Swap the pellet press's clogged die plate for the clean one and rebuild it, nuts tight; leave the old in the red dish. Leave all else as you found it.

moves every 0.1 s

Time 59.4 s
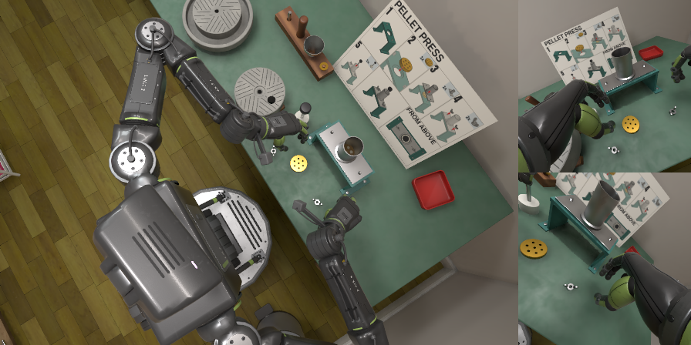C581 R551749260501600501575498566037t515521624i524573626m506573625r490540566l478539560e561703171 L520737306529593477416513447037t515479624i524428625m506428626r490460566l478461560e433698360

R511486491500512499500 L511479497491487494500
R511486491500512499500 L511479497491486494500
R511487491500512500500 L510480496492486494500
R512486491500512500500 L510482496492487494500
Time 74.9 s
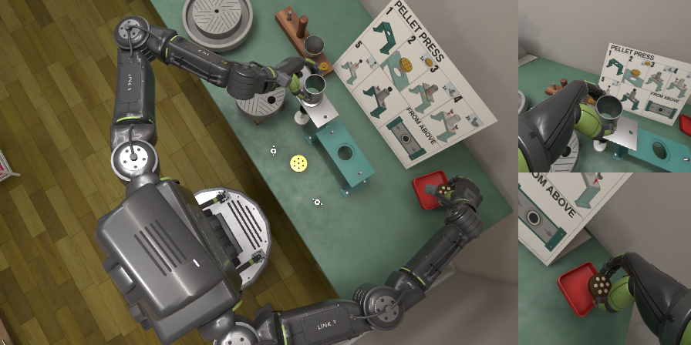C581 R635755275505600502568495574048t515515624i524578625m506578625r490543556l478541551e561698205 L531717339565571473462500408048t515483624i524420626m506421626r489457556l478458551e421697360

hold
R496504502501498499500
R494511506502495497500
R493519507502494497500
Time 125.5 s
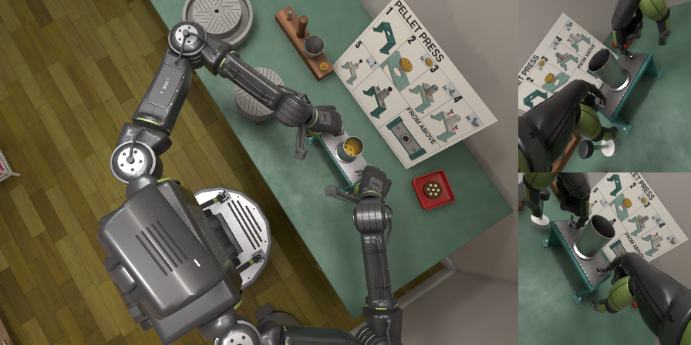C581 R567742279500600501545499589042t516508625i514587625m506543574r490540566l478539560e562702180 L542742313502600500400502495043t515492624i516412625m506456574r490460566l479461559e453695356

R500498492i500494500 L494499494i501508500
R500498490 L492499493i501509500
R498499489 L491499494
R494499490i501494500 L489499497i500509501
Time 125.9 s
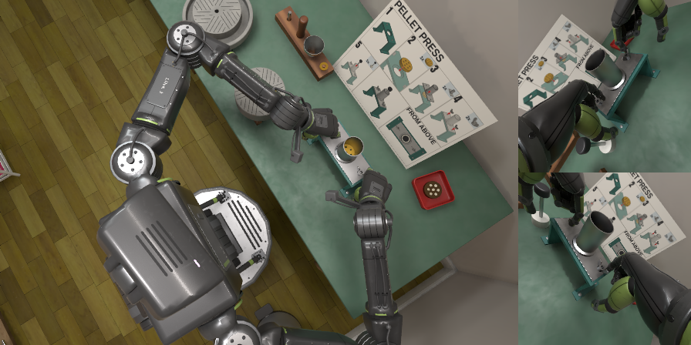C581 R567742276501600501546498589042t516508625i514587625m506543574r490540566l478539560e562702177 L539742311502600500400502495041t515492624i516416625m506456574r490460566l479461559e452696357

R492499491i501494501 L488499501
R490499494i501494501 L490499505i499505500
R488499498i501494501 L493499508e491496503
R488499502 L497499510i498499500
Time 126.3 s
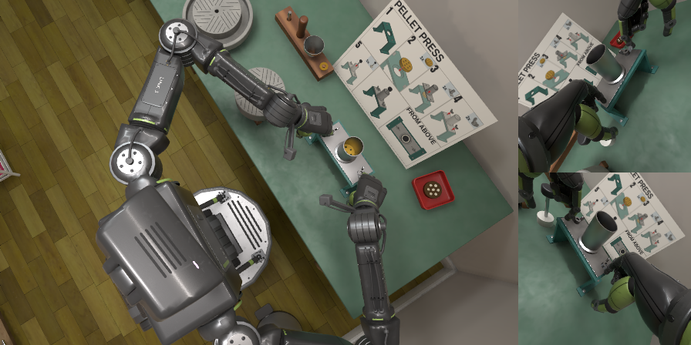C581 R564742274501600501546498589040t515508625i514583626m506543574r490540566l478539560e562703175 L535742313502600500400502495037t515492624i516422625m506456574r490460566l479461559e448695358

R490500505i502497500 L499499511i498496500
R491500507i502499500 L502499511i498493500
R492500509i502501500 L504500510i500494500
R494500511 L507499508
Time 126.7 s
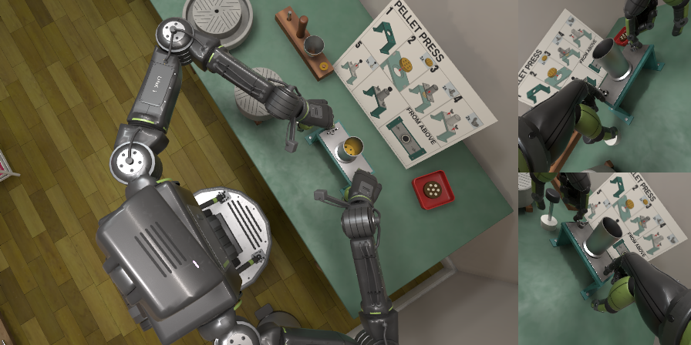C581 R561742276501600501546499589039t515508625i515580626m506543574r490540566l478539560e562703178 L536743317502600500400502495040t515492624i514417626m506456574r490460566l479461559e446695358

R497500511i501503500 L508499505i501498500
R501500510i501504500 L509499501
R505500509i501505500 L510499499
R508500507i501506500 L509499495
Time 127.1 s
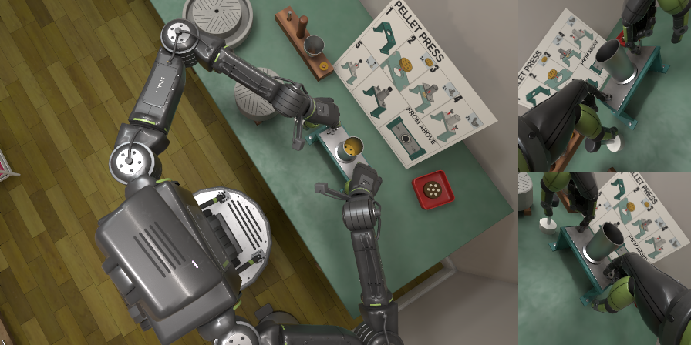C581 R561742281501600501546499589039t515508625i516580626m506543574r490540566l478539560e563703183 L540743319502600500400502495041t515492624i515416626m506456574r490460566l479461559e449695358

R510500503i500507500 L507499492501500500500i500499500
R511499499i499507500 L504499488
R511499495i499506499 L502499486i501497500
R509499490i498506499 L498499484
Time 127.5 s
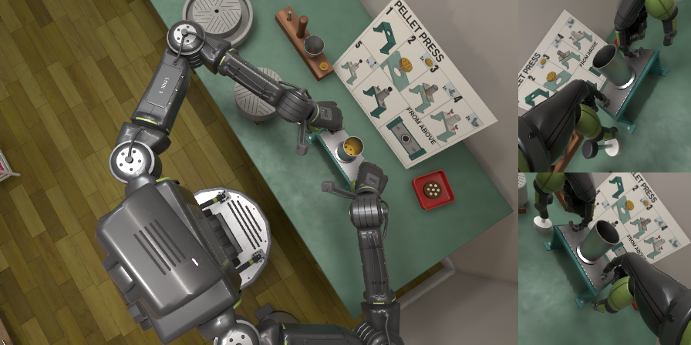C581 R565743281500600501545499589042t516508625i517586625m506543574r490540566l478539560e563703183 L542743316502600501400502494042t515492624i513412625m506456574r490460566l479461559e453695356

R507499487 L494499484i502501500
R505498486 L491499487i503503500
R501498487i497498500 L489499491i503506500
R498499488i497495500 L488499495i503507500
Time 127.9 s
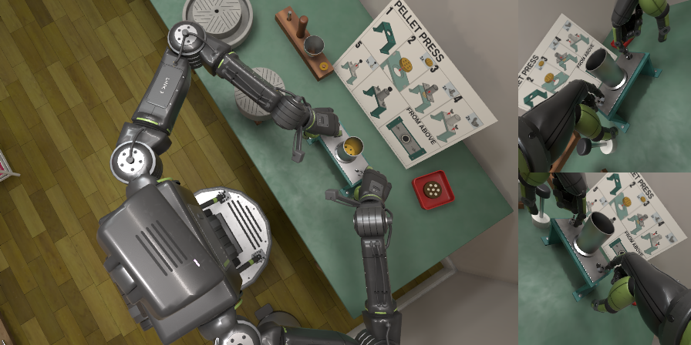C581 R567743277500600501545499589045t516508625i515593625m506543574r490540566l478539560e562703178 L540743312502600501400502495044t515492624i515410625m506456574r490460566l479461559e453695357

R495499490i498493500 L489499497i502508501
R495499493i499492501 L491499500i501508501
R495499496i500490501 L493500501i500508501
R496499497i501489501 L496500501i499508500
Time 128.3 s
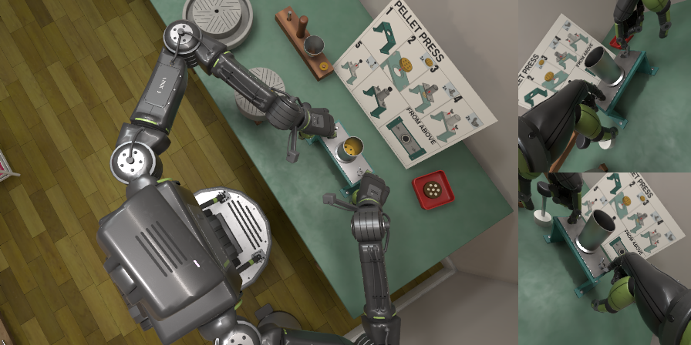C581 R566742274501600501546498589044t516508625i513590625m506543574r490540566l478539560e562703176 L537743312502600501400502495041t515492624i517415626m506456574r490460566l479461559e450696357

Ri502489501
Li498504500
Ri503490500 Li498502500
Ri503490500 Li498501500
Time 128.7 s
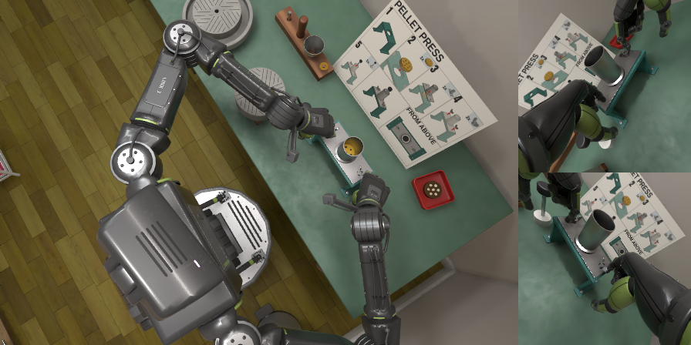C581 R566742274501600501546498589043t516508625i514587625m506543574r490540566l478539560e562703175 L537743312502600501400502495039t515492624i516418626m506456574r490460566l479461559e450696357

Li499500500
R496499499i502490500 L498498501i499499500
R493499499 L497498503i499499500
R490499500 L497498505i499498499
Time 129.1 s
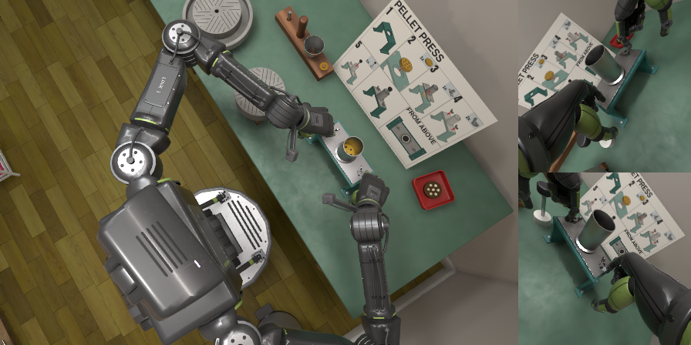C581 R565742274501600501547498589042t515508625i514586625m506543574r490540566l478539560e562703176 L536743312501600501400501496040t515492624i515418626m506456574r490460566l479461559e450695358

R490499500 L496498505
R490499500500499500500 L496498505i499497499
Ri503490500
R492499500i504489500 Li499498500
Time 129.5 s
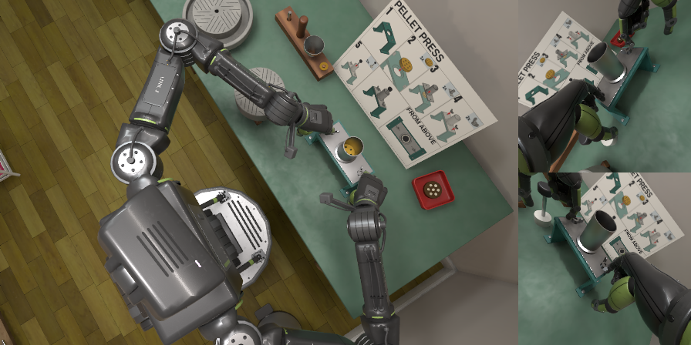C581 R564742274501600501547498588042t515508625i513587625m506543574r490540566l478539560e562703176 L536743314501600501400501496040t515492624i515416625m506456574r490460566l479461559e448695358

Li499498500
hold
R492499501i504488500 Li499497500
R490499502 L499499503
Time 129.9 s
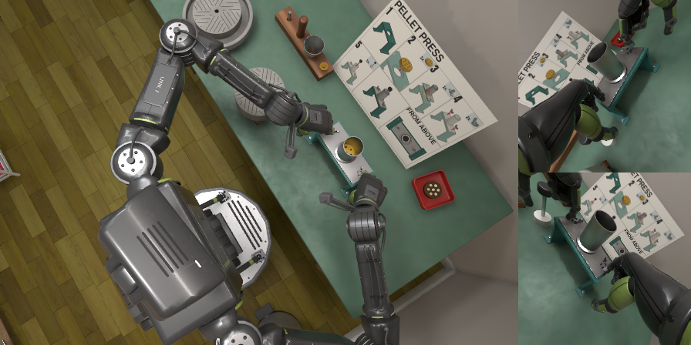C581 R564743274501600501548498588042t515508625i514587625m506543574r490540566l478539560e562703176 L536743314501600501400501496041t515492624i515416625m506456574r490460566l479461559e448695358

R487499503i505487501e501497504 L498499505
R485499504 L498499507i499497500
R484499505 L498499507
R485499505i506487500 Li499497500
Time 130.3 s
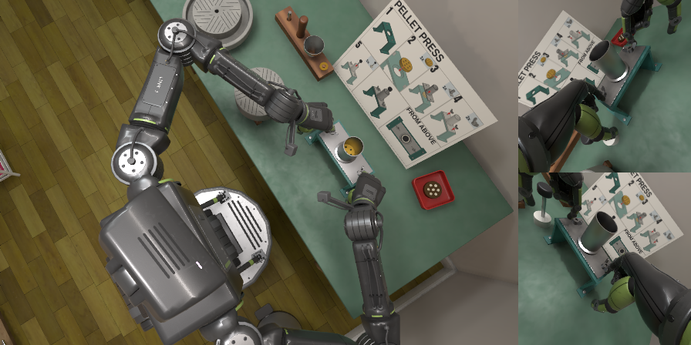C581 R563742275502600501549498587042t515508625i512586625m506543574r490540566l478539560e562702177 L536743316501600501400501496041t515492624i515415625m506456574r490460566l479461559e447695358

Li498497500
Ri507487500
Ri508487500
hold
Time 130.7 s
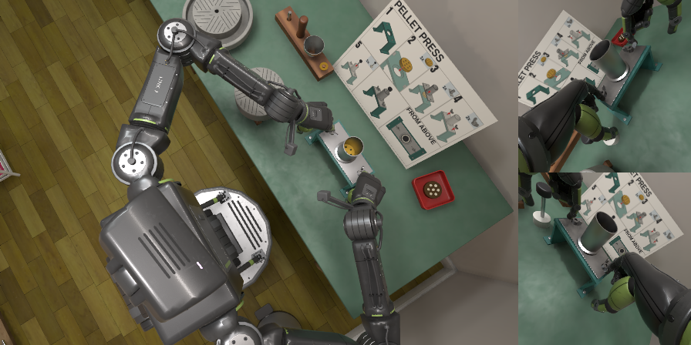C581 R563742275501600501550498587041t515508625i513585625m506543574r490540566l478539560e562703177 L536743316501600501400501496041t515492624i515414626m506456574r490460566l479461559e446695358

hold
R493499501 L499499504
R498500499i508488500 L501499507
R497500499i507488500 L502499507
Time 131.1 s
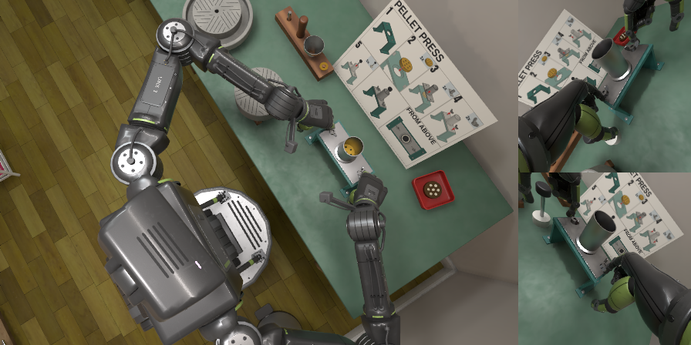C581 R564742275501600501548498587040t515508625i516584625m506543574r490540566l478539560e562703177 L536743317502600501400502496041t515492624i515415626m506456574r490460566l479461559e446695359

L503499504e504498499
Ri504490500 Le504498499
R493500501 L501499501
Ri504491500
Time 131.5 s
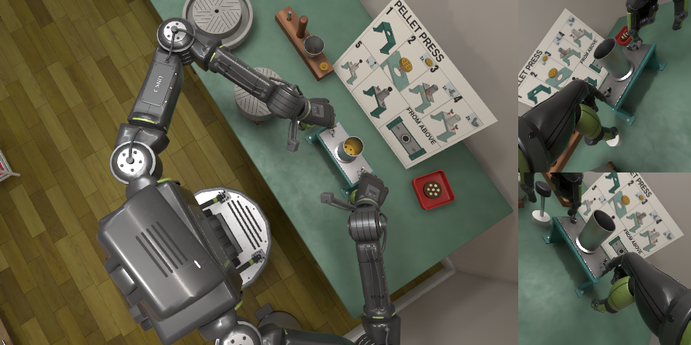C581 R565742274501600502548498588040t515508625i518583626m506543574r490540566l478539560e562702176 L537742318502600501400502495041t515492624i514415626m506456574r490460566l479461559e447695358

Ri502492500
Li500496500
Ri501493500 L502500501
Ri502493500 L504500502i500496499
Ri502493500 L505499501i500496499
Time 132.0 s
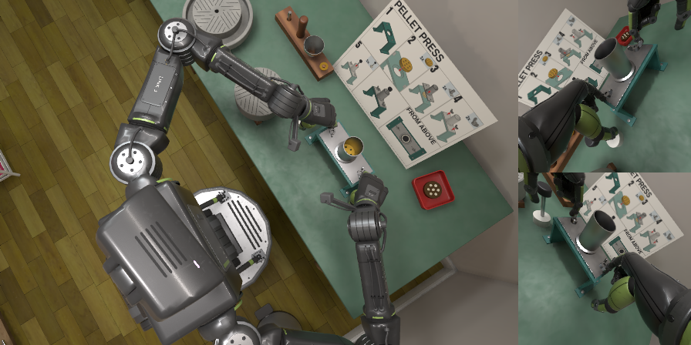C581 R565742274501600502548498588040t515508625i517583626m506543574r490540566l478539560e562702176 L538743319502600501400502495041t515492624i515416626m506456574r490460566l479461559e447695358

Ri502494500 L505499500
Ri501494500 L503499499
hold
Ri501495500 Li500494500
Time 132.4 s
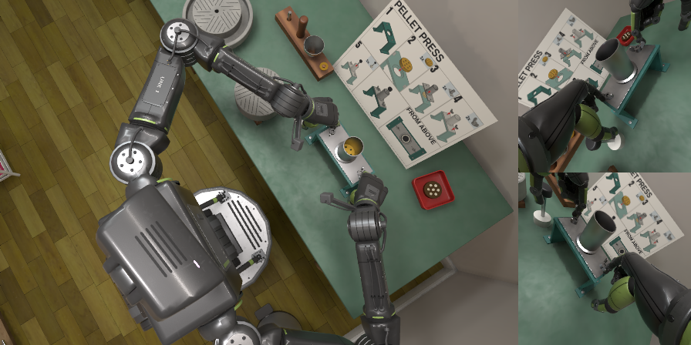C581 R565742275501600501547498588040t515508625i516583626m506543574r490540566l478539560e562702176 L540742319502600501400502495041t515492624i515416625m506456574r490460566l479461559e449695358

Ri501495500
hold
Ri501496500 L502499497
L505499496
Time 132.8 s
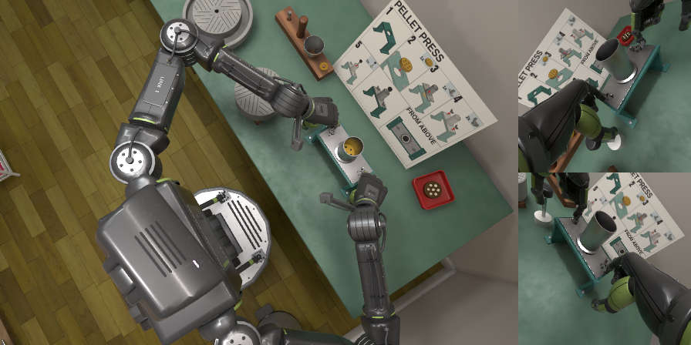C581 R564742275501600501547498588040t515508625i515584625m506543574r490540566l478539560e562702176 L540742319502600501400502495041t515492624i515415625m506456574r490460566l479461559e449695358

L505500495
Ri502496500 L505500494i501493499
hold
Li502490499
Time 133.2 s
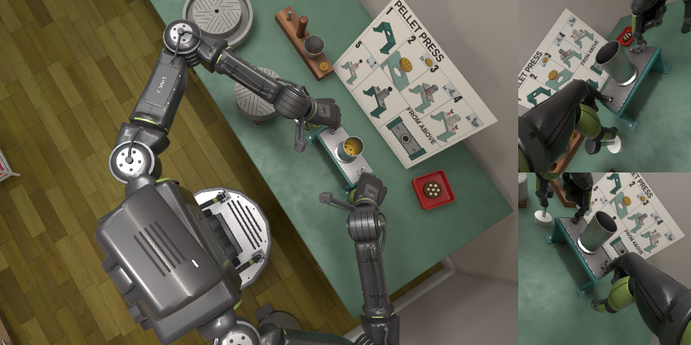C581 R564742275501600501547498588040t516508625i514584625m506543574r490540566l478539560e562702176 L541742318502600501400502494039t515492624i514419625m506456574r490460566l479461559e451695357

Ri503497500
Li502488500
hold
Ri503497500 Li502487500
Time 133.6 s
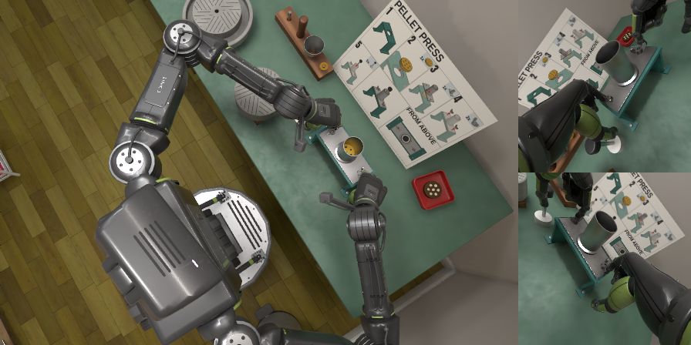C581 R564742275501600501547498588041t516508625i515584625m506543574r490540566l478539560e562702176 L541743318502600501400502494040t515492624i514417625m506456574r490460566l479461559e451695357

Ri503498501 L502499492
L503499489i503489499
L503499487i503489499
L503499485
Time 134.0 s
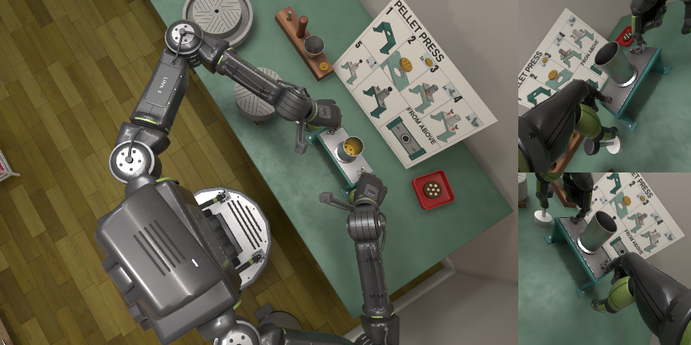C581 R564742275501600501547498588041t516508625i515584626m506543574r490540566l478539560e562702176 L542743318502600501400502493041t515492624i513416626m506456574r490460566l479461559e452695357

Li505489499
hold
Ri503499500 Li507490499
hold
Ri503500500 Li508491499
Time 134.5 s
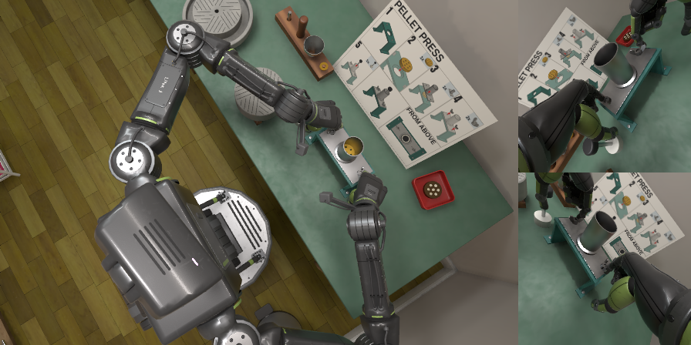C581 R564742275501600501547498588041t515508625i515584625m506543574r490540566l478539560e562702176 L542743317502600502400502492041t515492624i513414625m506456574r490460566l479461559e453695357

R493500501i504500500 L502499486
R490499502 L502499484i508491500
R487499503 L502498483i509491500
R485499505 L501498482i509492500
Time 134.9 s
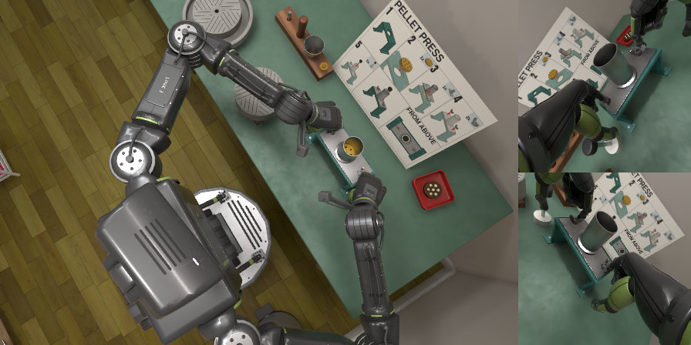C581 R564743275502600501548499587041t515508625i513585625m506543574r490540566l478539560e562702176 L542743316501600502400502491042t515492624i513413625m506456574r490460566l479461559e453695356

R484499506 Li510493500
R483498506i507500501
R483498506 Li511493500
Ri508500501 Li512494500
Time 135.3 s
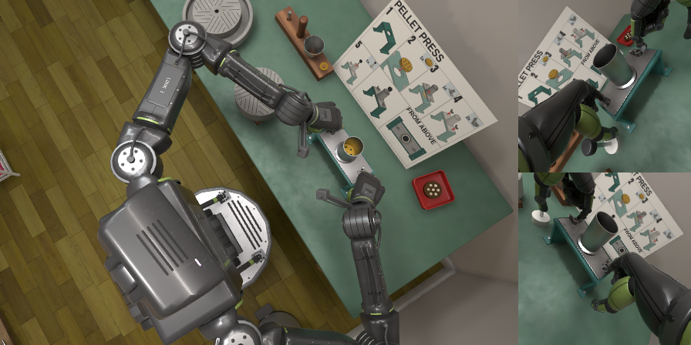C581 R563743275502600500551499586041t516508625i512585625m506543574r490540566l478539560e562703177 L542743316501600502401502490042t515492624i513413625m506456574r490460566l479461559e453695356

hold
R484498506i509499501 Li512495501
R485498506 L501499485i513495501
R490499503i510499501 L500499491
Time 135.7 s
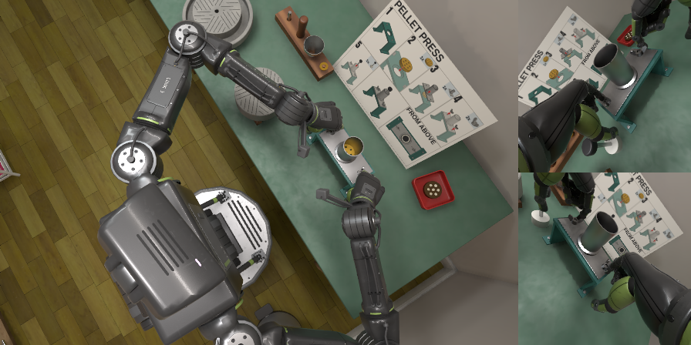C581 R563743275502600500551499586041t516508625i512585625m506543574r490540566l478539560e562703178 L542743316502600502401502490042t515492624i514414625m506456574r490460566l479461559e453695356

R496499500 L499499497
R499497498i510499501 L500496499i511496500
R500494498i508499501 L500491498i509497500e501494500
R498483499i506499501 L499481497498502499500e499489501
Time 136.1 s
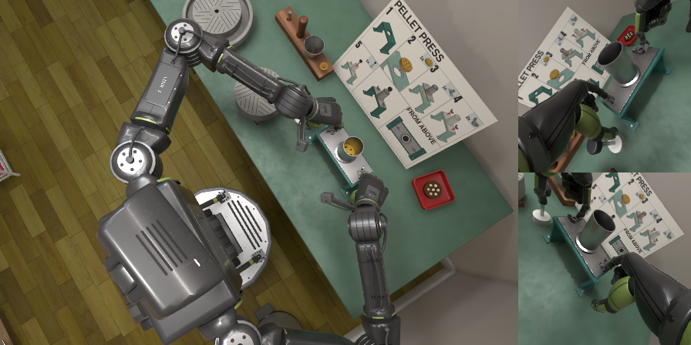C581 R565742274501600501548499588042t516508625i519586626m506543574r490540566l478539560e562702176 L542742319501600501400501493042t515492624i522413626m506456574r490460566l479461559e451694357

R496473497502499501500 L497474497497498498500i504498499
R495472491504503503500i502499500 L493479501496492497500i501498499
R498479483506508505500i498499500 L490489508495487497500i494502500
R501484479507512506500i495500499 L490495510494484496500i492503500
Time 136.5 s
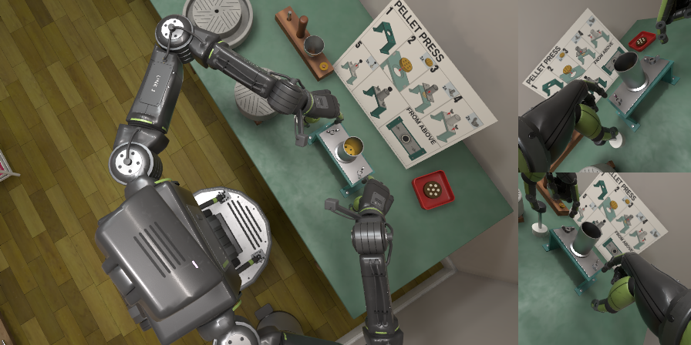C581 R564731269496600508555496583041t515508625i521585626m506543574r490540566l478539560e561699171 L539733320506600495403505477043t515492624i522412626m506456574r490460566l479461559e448692358

R501488477507513507500i495501499 L490498510494483496500i493504500
R500488476508513508500i495501499 L489499510494483496500i495502500
R499488475508514508500 L489498510494483496500i497501500
R499488475508514508500 L489497510494483496500
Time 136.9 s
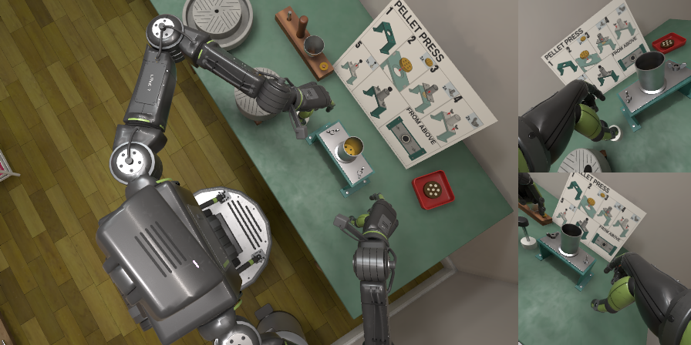C581 R564726259487597521572495569041t515508625i515585625m506543574r490540566l478539560e557699158 L535733325515598488413507452041t515492624i515414626m506456574r490460566l479461559e441694360

R499488476508513507500e487493472 L488498510494483496500
R499488476507513507500 L489498510494483496500e489499502
R499488476507514508500 L489498510494483497500e491500501
R499488476508514508500 L489497510495483496500e491502501
